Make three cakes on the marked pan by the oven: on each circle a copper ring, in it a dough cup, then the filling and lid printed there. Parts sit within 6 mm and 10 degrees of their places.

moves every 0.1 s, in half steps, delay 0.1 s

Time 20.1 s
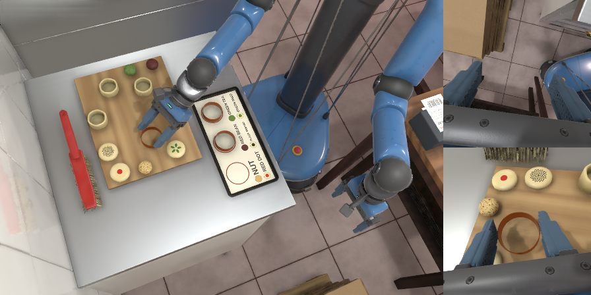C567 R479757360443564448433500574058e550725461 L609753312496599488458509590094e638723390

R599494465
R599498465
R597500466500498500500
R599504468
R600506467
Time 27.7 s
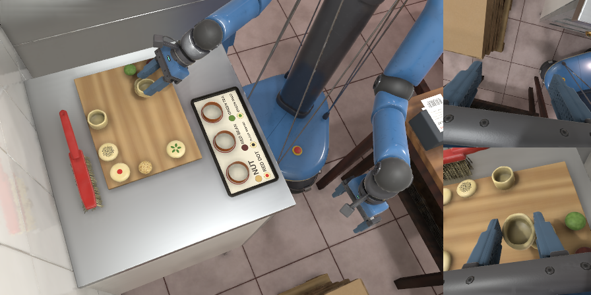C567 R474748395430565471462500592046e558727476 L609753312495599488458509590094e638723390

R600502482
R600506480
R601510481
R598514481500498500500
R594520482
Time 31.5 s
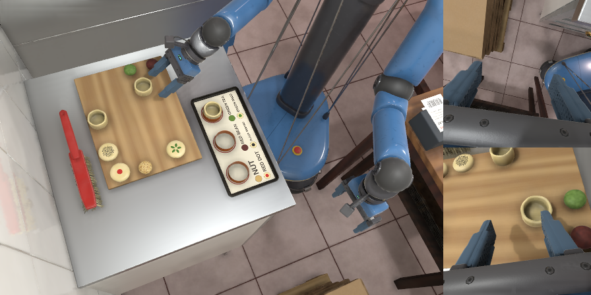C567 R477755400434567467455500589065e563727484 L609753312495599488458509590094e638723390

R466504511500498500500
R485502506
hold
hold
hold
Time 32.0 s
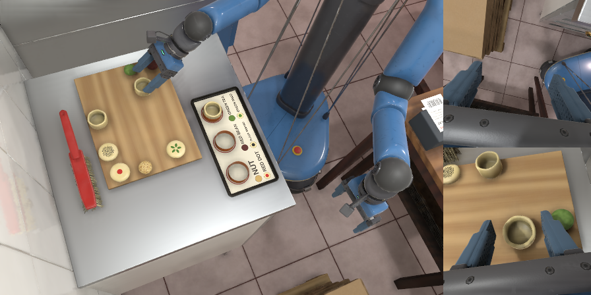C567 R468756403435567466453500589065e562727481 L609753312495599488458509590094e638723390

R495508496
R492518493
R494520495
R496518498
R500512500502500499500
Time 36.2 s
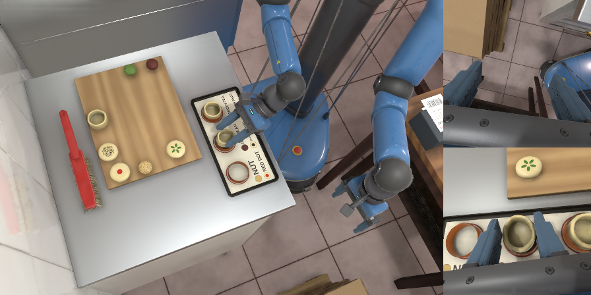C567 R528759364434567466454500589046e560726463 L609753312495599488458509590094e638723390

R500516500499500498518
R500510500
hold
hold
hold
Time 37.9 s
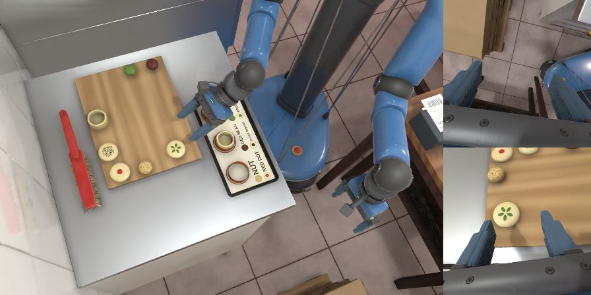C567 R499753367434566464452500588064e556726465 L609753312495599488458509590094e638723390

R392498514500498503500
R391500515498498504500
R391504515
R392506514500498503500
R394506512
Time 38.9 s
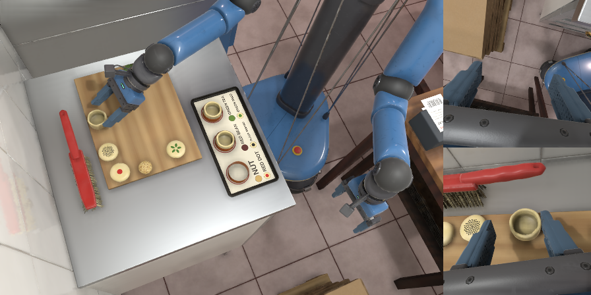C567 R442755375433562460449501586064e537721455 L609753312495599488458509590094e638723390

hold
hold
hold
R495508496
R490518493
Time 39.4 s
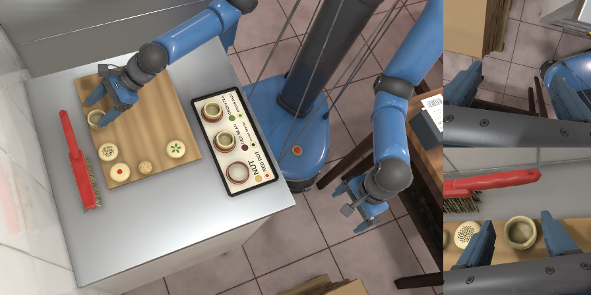C567 R440756375433562460449500586064e536721455 L609753312495599488458509590094e638723390

R491520494
R496520498
hold
R500502500
hold
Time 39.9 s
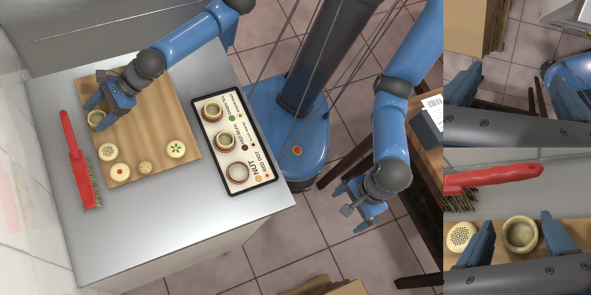C567 R438760374433562460449500586064e534720453 L609754312495599488458509590094e638723390

R500500500501498502481
hold
R501500502500500500500
hold
hold
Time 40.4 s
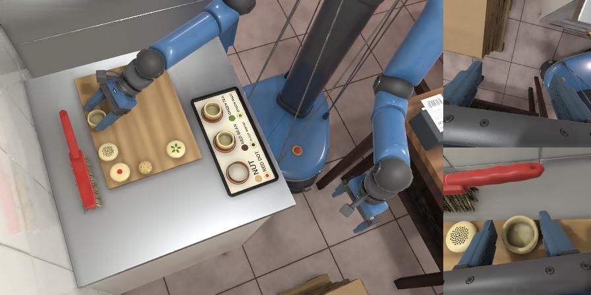C567 R438761374433562460448500586053e534720453 L609753312495599488458509590094e638723390

hold
hold
hold
R509490496
R521482492
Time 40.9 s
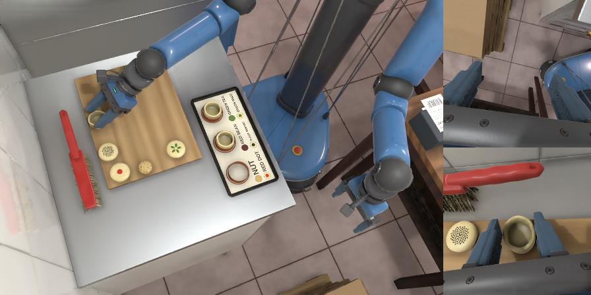C567 R438760374433562460449500586046e534720453 L609753312495599488458509590094e638723390

R548478484
R576480475
R590484470
R596488468
R596490468
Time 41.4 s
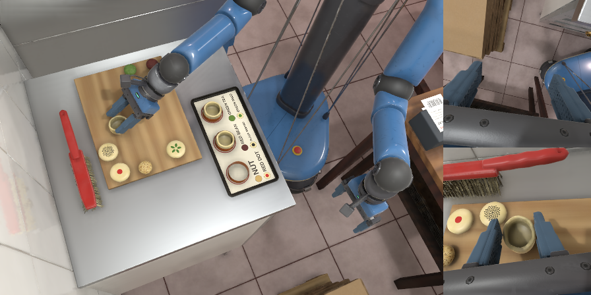C567 R456755368433562460449500586046e542722455 L609753312495599488458509590094e638723390

R596492468
R596494468
R595494466500498500500
R597494466
R597496466
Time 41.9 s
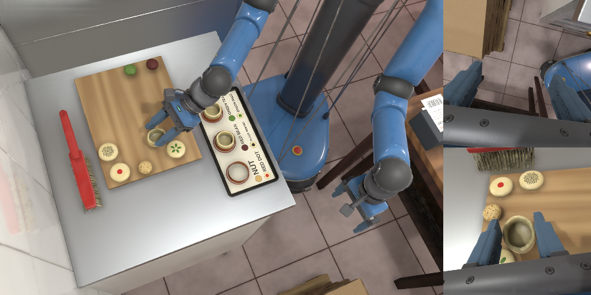C567 R483753359433562459448500585046e550724457 L609753312495599488458509590094e638723390

R596498468
R596498468
R596498468
R595498466
R596500465
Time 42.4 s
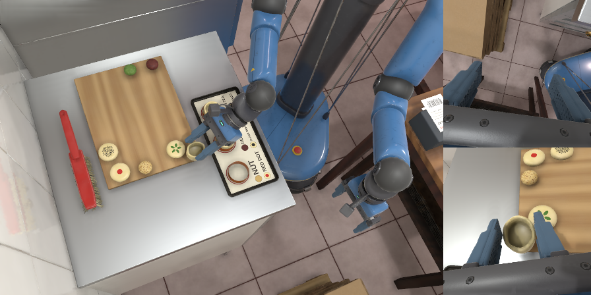C567 R510753350433562460448500585046e556723453 L609753312495599488458509590094e638723390

R596502468
R593504470499498498500
R584508472
R562508479
R538510487
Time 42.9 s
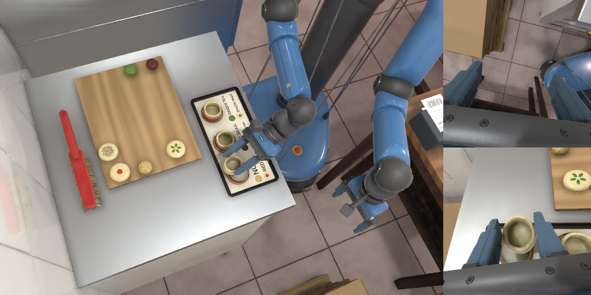C567 R534754341433562459447500585046e563721445 L609753312495599488458509590094e638723390

R516506495
hold
hold
hold
R500500500
R500502500
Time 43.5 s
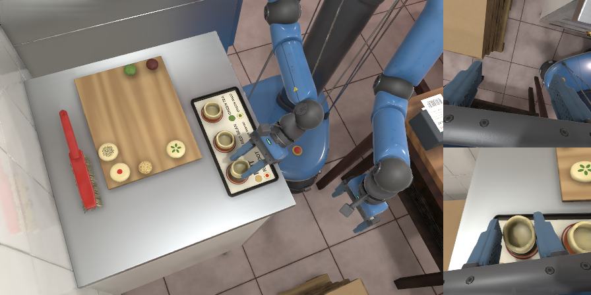C567 R538755340434562459447500585046e564720443 L609753312495599488458509590094e638723390

R500508500
R498514501
R498518501
R501520502
R501520502
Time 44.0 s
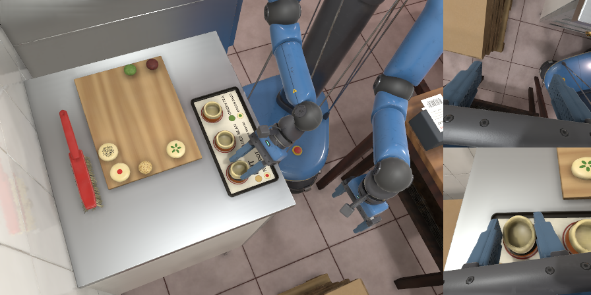C567 R537758340434562459447500585046e564720443 L609753312495599488458509590094e638723390

R500516500501500502519
R500508500
hold
hold
hold
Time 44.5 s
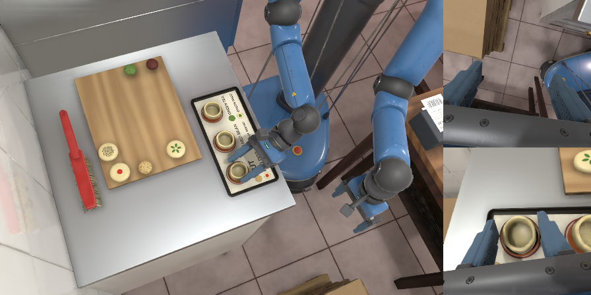C567 R537762340433562459447499585063e565720443 L609753312495599488458509590094e638723390

hold
hold
hold
R498484501
R493466508
R470456530499502498500
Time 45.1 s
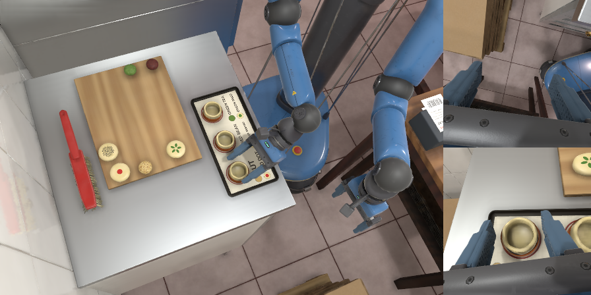C567 R537759340433562459447500585065e565720443 L609754312495599488458509590094e638723390

R445456554500504497484
R429464569502504499500
R423476573502506499500
R421486577502506499500
R421492577500506500500
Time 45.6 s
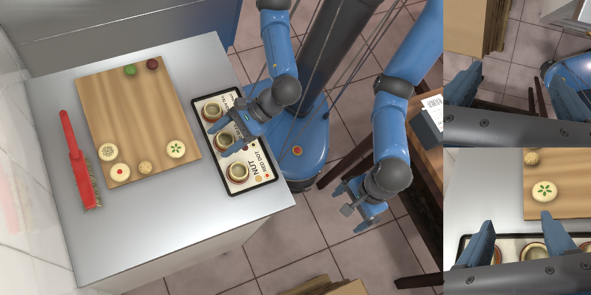C567 R520750357433564462450500587057e560724456 L609753312495599488458509590094e638723390

R422496576500506500500
R422498576502506499500
R421502577502508499500
R421504577502508499500
R421506577502506499500
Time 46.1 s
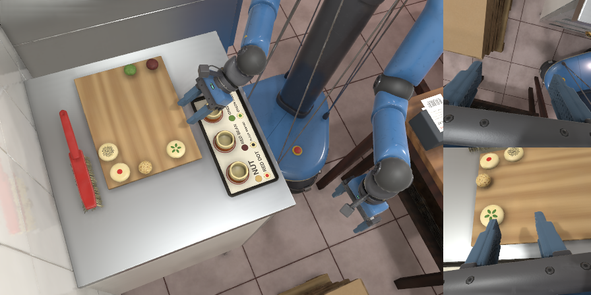C567 R499750378432565466455500590049e558727473 L609753312495599488458509590094e638723390

R422506576502506499500
R422508576500506500500
R422510576500506500500
R423512578502506499500
R422512576502506499500
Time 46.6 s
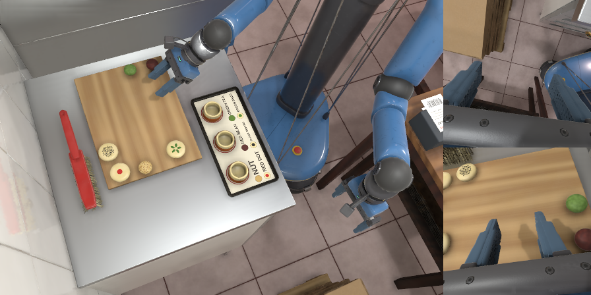C567 R477752399432567470460501592049e561727481 L609753312495599488458509590094e638723390

R424514575502506499500
R429516569502506499500
R446514551
R467510533
R486504515500502500500
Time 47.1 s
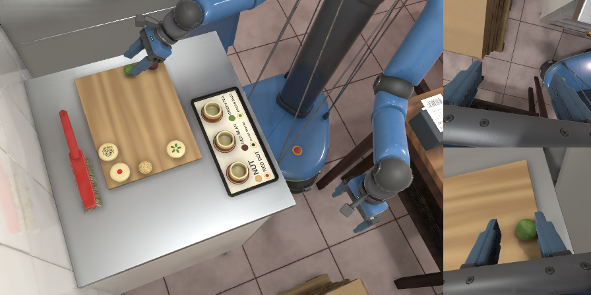C567 R459756417431568473464500593049e562727480 L609753312495599488458509590094e638723390

hold
R500498500
hold
R499500498
R496506498
R493514498
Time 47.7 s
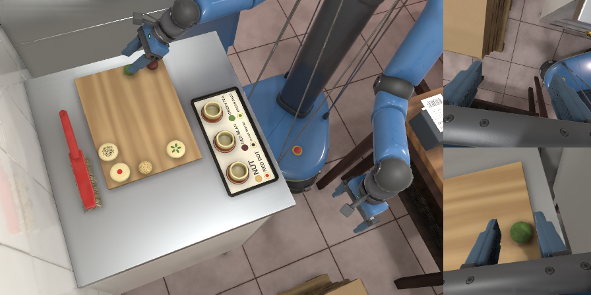C567 R458756418431568474464500593049e562727480 L609753312495599488458509590094e638723390

R493524498
R493532498
R496528498
R500518500
R500508500
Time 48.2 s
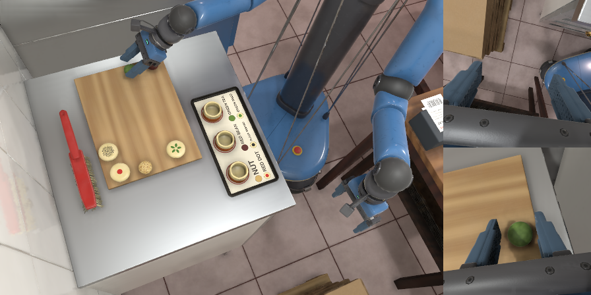C567 R456763417431568474464500593049e561727479 L609753312495599488458509590094e638723390

hold
hold
R501500502501500502482
hold
hold
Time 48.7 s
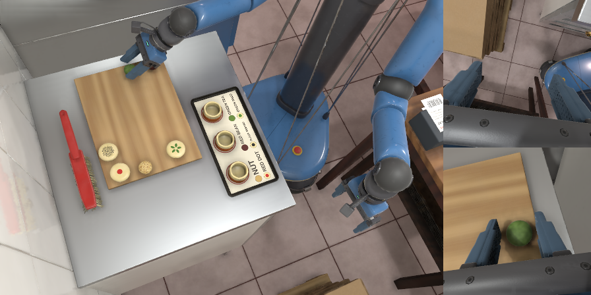C567 R456764417431567474464500593049e561727479 L609753312495599488458509590094e638723390

hold
hold
hold
hold
hold
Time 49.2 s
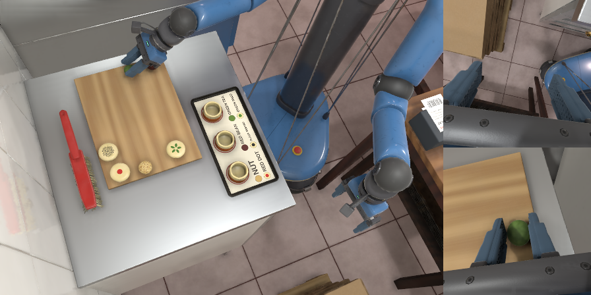C567 R456764417431567474464500593032e561727479 L609753312495599488458509590094e638723390

hold
R508490497
R518478491
R543474477
R567476467
R581480461
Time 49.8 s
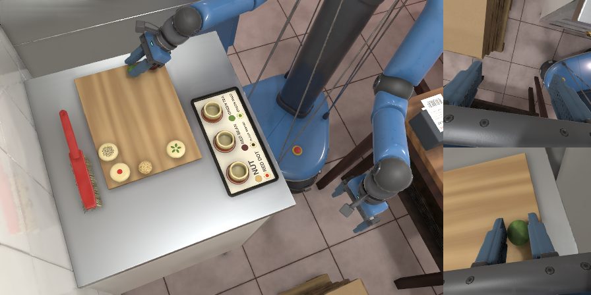C567 R461760415431567474464500593032e563727481 L609753312495599488458509590094e638723390

R587482459
R590486457
R589490455499500498500
R589492455
R589494455
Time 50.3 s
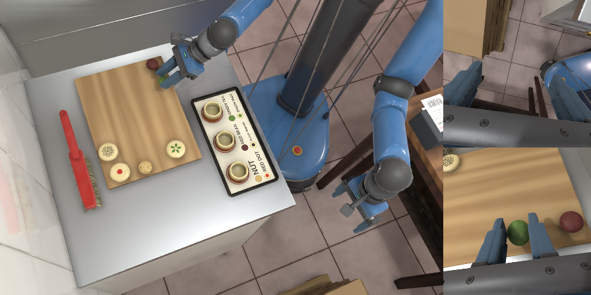C567 R485756403431567474465500594032e564726487 L609753312495599488458509590094e638723390

R589494455
R591496454
R587502457
R580506460
R558510471
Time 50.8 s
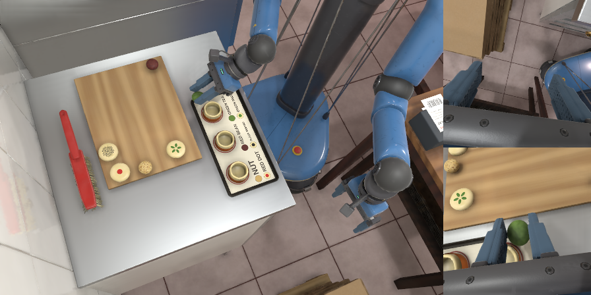C567 R509754391431567474465500594032e560727485 L609753312495599488458509590094e638723390

R534510482
R514508492
hold
hold
hold
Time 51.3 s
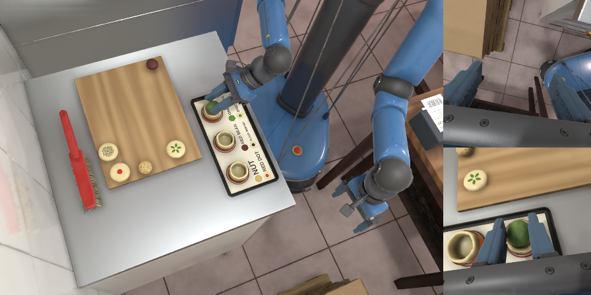C567 R518756387431567474465500594032e559727481 L609753312495599488458509590094e638723390

R500504500
R500512500
R501514502
R501512502500498500517
R500506500
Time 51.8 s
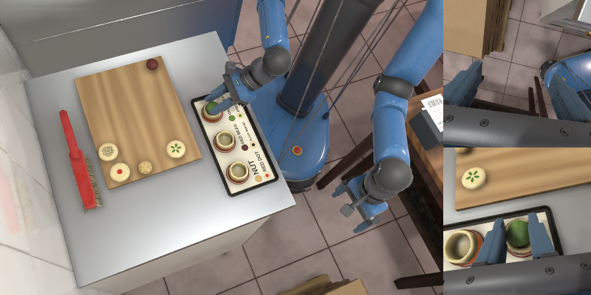C567 R518759387431568474465500594032e559727482 L609753312495599488458509590094e638723390

R500502500500500500500
hold
R500498500
hold
hold
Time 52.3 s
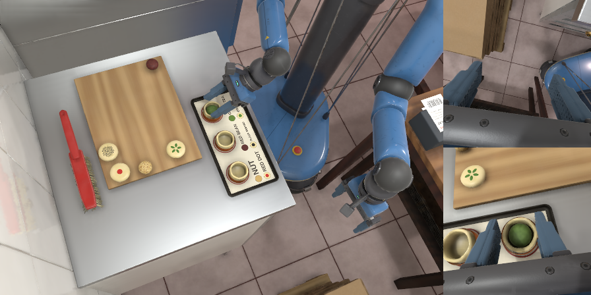C567 R518759387431568474464500593049e559727482 L609753312495599488458509590094e638723390

hold
R490494507
R480488517
R461486535
R443488551502498499500
R432490559
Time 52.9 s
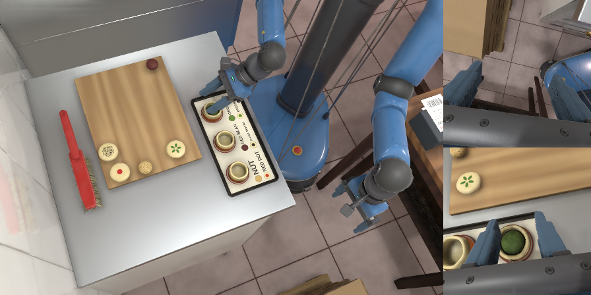C567 R513757391431568474464500593049e560727486 L609754312495599488458509590094e638723390

R427492563499500498500
R424494562499500498500
R424496562
R427500563502498499500
R427500563
